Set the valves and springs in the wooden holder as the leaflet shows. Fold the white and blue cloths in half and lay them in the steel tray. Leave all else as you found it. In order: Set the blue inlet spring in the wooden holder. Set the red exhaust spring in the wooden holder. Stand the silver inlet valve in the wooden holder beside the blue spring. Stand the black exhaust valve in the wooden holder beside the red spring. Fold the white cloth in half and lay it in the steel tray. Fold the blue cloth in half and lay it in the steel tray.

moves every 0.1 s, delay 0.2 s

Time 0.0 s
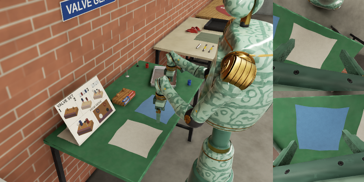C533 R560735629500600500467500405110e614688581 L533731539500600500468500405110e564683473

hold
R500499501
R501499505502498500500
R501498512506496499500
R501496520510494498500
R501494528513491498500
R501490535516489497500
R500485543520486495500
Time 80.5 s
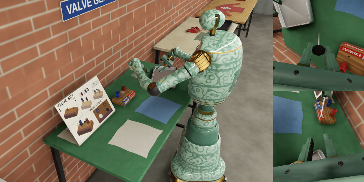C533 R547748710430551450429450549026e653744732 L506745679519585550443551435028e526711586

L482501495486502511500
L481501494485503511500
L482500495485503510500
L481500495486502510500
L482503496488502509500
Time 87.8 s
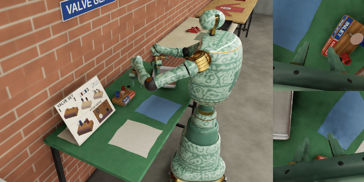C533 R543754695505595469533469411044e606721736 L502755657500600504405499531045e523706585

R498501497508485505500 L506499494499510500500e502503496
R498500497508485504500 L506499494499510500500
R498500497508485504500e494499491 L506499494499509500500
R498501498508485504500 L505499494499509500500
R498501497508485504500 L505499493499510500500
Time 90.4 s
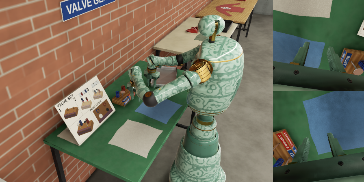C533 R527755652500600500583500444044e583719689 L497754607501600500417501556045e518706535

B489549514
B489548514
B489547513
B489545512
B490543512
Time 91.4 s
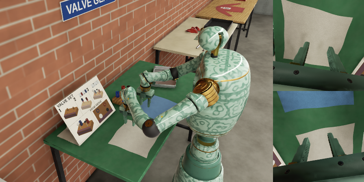C533 R513755591500600500588500453044e565719636 L487754543501600500412501547045e516706477

B496518505
B498512504
B499506502
hold
hold
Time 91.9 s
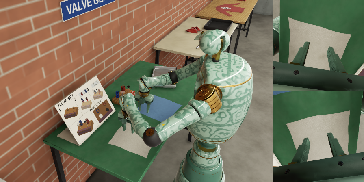C533 R511755580500600500589500454044e563719627 L486754532501600500411501546045e516706467

hold
hold
R500506500 L500506500
R500514502 L500514502
R501524503500501500500 L499524503500501500500
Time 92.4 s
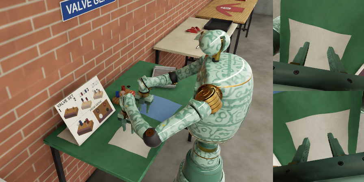C533 R511756581500600500589500454044e563720627 L486755532501600500411501546045e516706467

R501532504 L497532504500501501500
R500536504 L497537505500501501500
R500538503500501501500 L498539504
R500536503 L499537503500501501500
R500533502 L499533502
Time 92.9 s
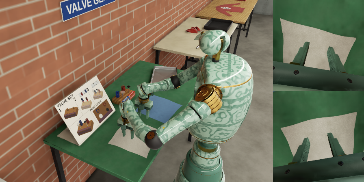C533 R511772582501600500588499453044e569728623 L485771534501600500412501547045e520716471

R500527501 L499527501
R501522500 L500522500
R501516500 L501516500
R500511500 L501511500
R500507500 L500507500
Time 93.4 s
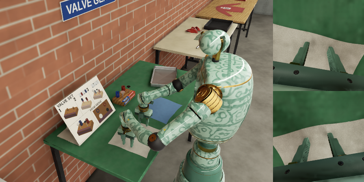C533 R511788583500600500588500453044e572732621 L484788535500600500412501548045e523722475

R501504499 L500504500
hold
R500501500
hold
hold
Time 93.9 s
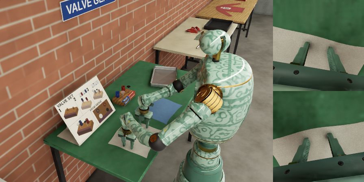C533 R511790583500600500588500453044e573732621 L484789535500600500412500548044e524722475

R500502500500501500490 L500503500500500500490
R500502500500501500490 L500504500500500500490
R500502500500500500490 L501504500500500499490
R500502501500500500490 L501504500500500499490
R499502501500500500490 L501504499500500499490
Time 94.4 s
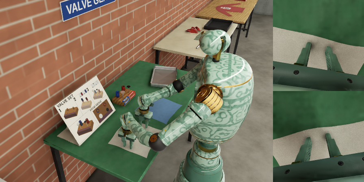C533 R511790583500600500588500453025e573732621 L484789535499600500412499548026e524722475

R499502501500500500490 L501503499500500499490
R500500501500500500492 L501501499500500499491
R500499501501500500492 L501499499500500500492
R500498500 L501499499500500500495
R500498500500500501495
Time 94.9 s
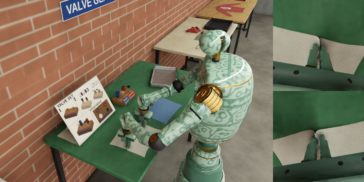C533 R511790583500600500588500453007e572732621 L484789535500600500412499548007e524722475

hold
hold
R501500500
hold
hold
hold
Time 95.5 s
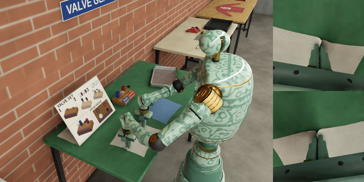C533 R511790583500600500588500453002e573732621 L484789535500600500412500548002e524722475

R500496500 L501495500
R500490500 L501490500
R500482500 L500482500
R501475500 L500475500
R501468500 L500468499
R500464500 L500464499
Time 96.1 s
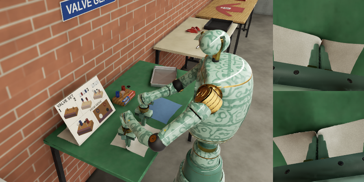C533 R511782583499600500588501453002e572731623 L484781535499600501412499548002e522719473

R500462501e491490503 L500462500
R500461503 L500461502499499499500
R499464510501498500500 L502463508500497500500
R496468520501496501500 L503467516500496502500
R493473533501493503500 L506473527500493504500
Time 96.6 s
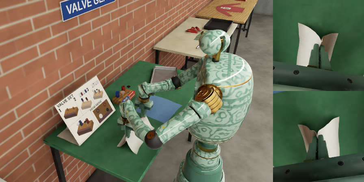C533 R511762585499600501589502454002e567724627 L485761536499600501411499546002e517710471

R491477545501491504500e503484536 L508478536501491505500e490494525
R490480550501490505500 L509480541501490505500
R489480550501489506500 L509480543501489506500
R489480549502489506500 L510480544502489506500
R489481549502489506500 L510480544502489506500
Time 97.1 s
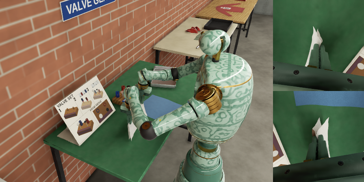C533 R506749609490599501595510470002e570717644 L489748556490599501405490530002e511704485

R488481549502489506500e510497516 L510480544502489506500
R488481549502489506500e509497513 L511481545502489506500
R489482546502490506500e508495512 L510482543501489506500
R490483541502491506500e505495510 L509482540501490506500
R493487531502492504500 L507486530502493504500
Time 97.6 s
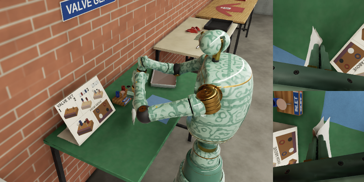C533 R501739633480598501597520489002e575714653 L495739578480598501403480511002e509695508

R495491520501495503500 L505491519501496503500
R497495509 L502496509
R500498502 L501499502
hold
hold
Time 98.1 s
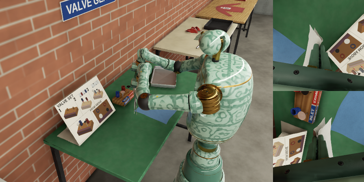C533 R498734646474597500597526499002e577713656 L498734590474597500403474502002e511691518

hold
hold
L500500499500499500500
R500500499
L500499499
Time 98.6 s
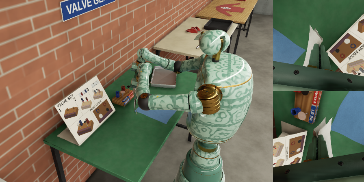C533 R498734646474597500597526499002e577713656 L498734590474597500403474501002e511691518

hold
hold
hold
hold
B500498500
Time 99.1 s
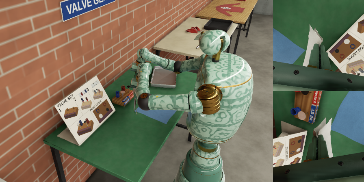C533 R498735645474597500597526499002e576713655 L498734590474597500403474501002e511691518

B501493498
B501486497
B502480496
B502474494
B503468493
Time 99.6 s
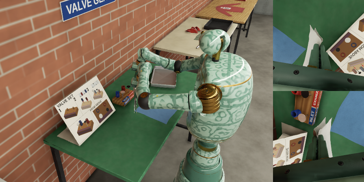C533 R500735650474597501597526498002e579713661 L499734594474597500403474501002e512691524

R501499500 B503462493
B503458492
B504454490
B505449489
B505446489
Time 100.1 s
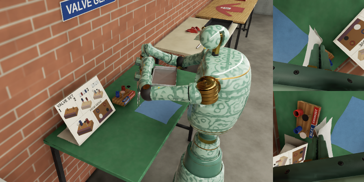C533 R510734676474597501596526495002e588713683 L507734621474597501404474505002e517691548

B504444488
B504443488
B505441488
B505440487
B505441487
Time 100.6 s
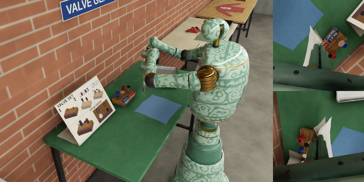C533 R524734711474597503596526490002e603713715 L519734656474597502404474509002e526691583

B505442488
B505443488
B504446489
B504449490
B504452490
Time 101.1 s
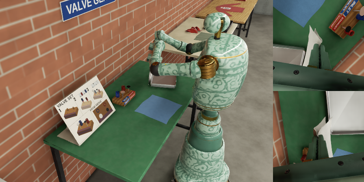C533 R539734743474597504596526486002e619713746 L531734688474597503404474513002e536691618

B504456491
B503461492
B503466493
B502472494
B502478495
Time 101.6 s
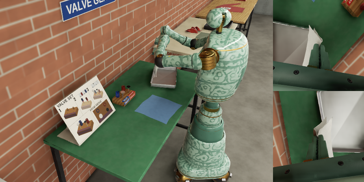C533 R553735771474597504595526483002e632713768 L544734716474597504405474517002e545691643

B502484496
B501491498
hold
hold
hold
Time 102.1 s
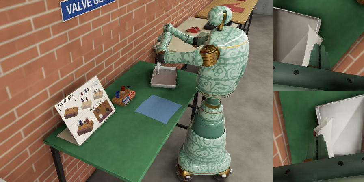C533 R558735779474597505595526482002e636713775 L547734725474597504405474518002e548691651

hold
hold
hold
hold
R501505501 L501505501
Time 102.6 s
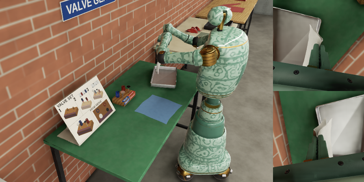C533 R558734779475597505595526482002e636713775 L547734724474597505405474518002e548691651

R502512503 L501512503
R502521505 L502520504
R502525505 L502525505500501500500
R503522504 L502522504
R503515503 L502515503
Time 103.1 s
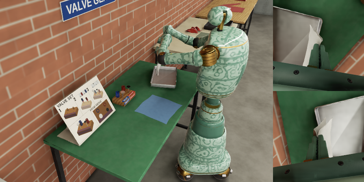C533 R558742780475597505595526482002e639717773 L548740726475597504405474518002e550696652

R501507502 L501507501
hold
hold
hold
R501499500
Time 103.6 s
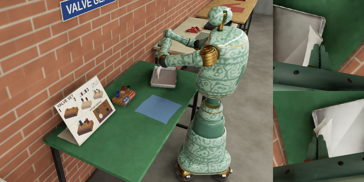C533 R559747782475597505595526482002e640719773 L548746727475597505405474518002e551699653

hold
R501499501 L501499500
hold
hold
hold
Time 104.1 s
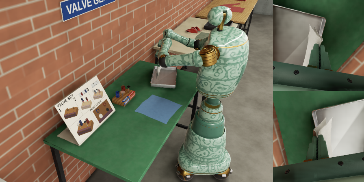C533 R559747782475597505595526482002e640719773 L548746727475597505405474518002e551699653

R499504500 L499505500
R498511500 L497511500500501500500
R498519500500501500500 L497519500
R499524500 L498525499
R504527498501501501500 L503527498501501501500
R510527498 L509527498501501502500
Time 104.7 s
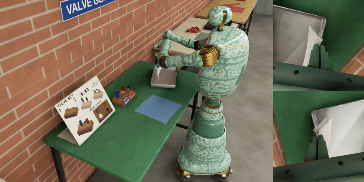C533 R558753782475597505595526481002e641721771 L547753727475597505405475519002e553703652

R516525497501500502500e522517496 L515525497500500503500
R519523497500500504500e527517496 L519523496500500503500
R520522496500500505500 L521522496501500504500
R521521496501500504500 L522521496501500505500
R521521496501500504500 L522521495501500504500
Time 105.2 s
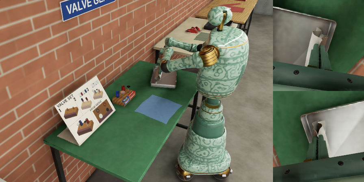C533 R566769780470595506593531481002e653730769 L555768726470595506407469519002e557711651

R521521496501500505500 L521521495501500504500
R521521496501500505500 L520520496501501505500
R520520497501500504500 L520520496500500505500
R518517497501500505500 L519517496501500504500
R517514497501500505500 L516514496501500504500
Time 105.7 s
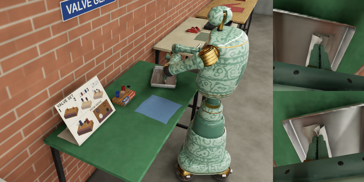C533 R576780778463592508591538482002e670735767 L565779723462592508410462519002e563719651

R514511497501500504500 L514511497501500504500
R511508498500500504500 L511508498500500504500
R508505499500500503500 L508505498500500504500
R506503499500500502500 L505503498
R503502499 L503501499
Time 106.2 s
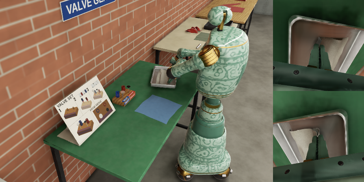C533 R584786777455589509587546482002e681736765 L573785722455589509413454518002e568723652

L501500500500500500500
L500500500
hold
hold
hold
R500500500500500500516 L499500499500500500516
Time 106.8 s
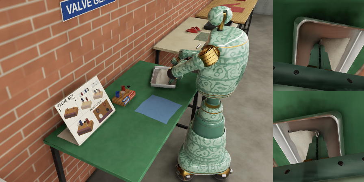C533 R585786776454588509587547482002e682736765 L574786722454588509413453518002e568724652

hold
L500500500
hold
R501498500 L502498500
R503495499 L503495499
R506490498e507500500 L506490499
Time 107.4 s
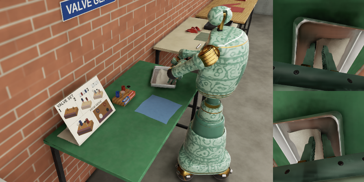C533 R585786776454588509587547482018e682735765 L574786721454588509414453518018e568724652

R510484498 L510484498
R512478498 L511478497
R510472497500501500500 L509472497
R504468494500501499526 L503470495499501499526
R497466488499502498500 L494472489499502498500
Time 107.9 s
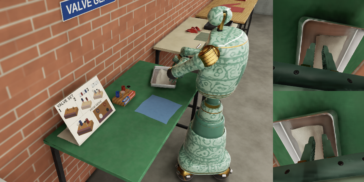C533 R590776775454588510586547482018e687733768 L579776720454588510413453518018e567723652

R491466479499503496500 L485477480498503496500
R487469470498504494500 L477485471497504494500
R484474465497505493500e455506495 L471490465497505493500
R482479461497506493500 L470492463497506493500
R481484459497506493500 L470493463496507492500
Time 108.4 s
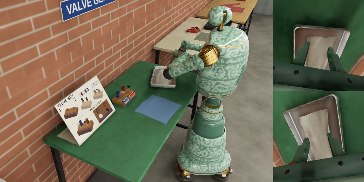C533 R585759763462592509588539475044e673733770 L569765708463592510411462526044e555719639

R481491457497506492500 L470493463496506492500
R481497456497506492500e451499482 L470493462497506492500
R481499455497507492500e453497479 L470493462497506492500
R481499455497507492500e454488484 L470492462496506492500
R481499455497506492500e455481488 L470492463496506493500
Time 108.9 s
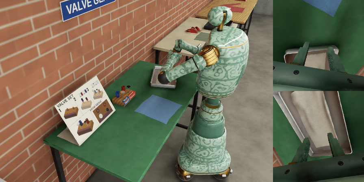C533 R574756739477597508589524461044e646732762 L552761688478597508411477539044e546713614

R482500456497506492500e457478487 L471493463497506493500
R482500456496507492500e459478484 L471493463497506492500
R482499456496507493500 L471492463497506492500
R482499457496507493500 L473492465497506493500
R485499463497506494500 L476493470497505494500
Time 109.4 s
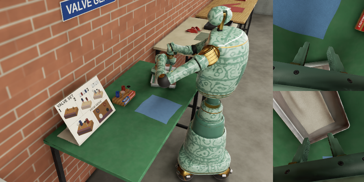C533 R563756715493600504586508449044e622721754 L535757668493600503414492551044e545706594

R490499474497504496500 L483495479498504496500
R494499485 L491497488499502498500
R498500494499501500500 L497498495
hold
L500500500
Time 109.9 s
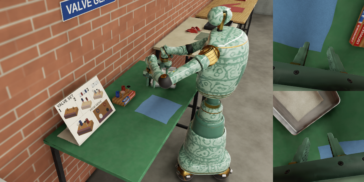C533 R557755703500600501583501444044e613717744 L527754658500600500417500556044e545702587

hold
hold
hold
R500500500 L501500501
hold
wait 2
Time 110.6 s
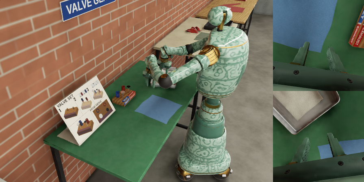C533 R557756703500600501583501444044e614718744 L527755658500600500417500556044e545702588

B499501500
B497506500
B493513500
B489520499
B486526499
B483531499
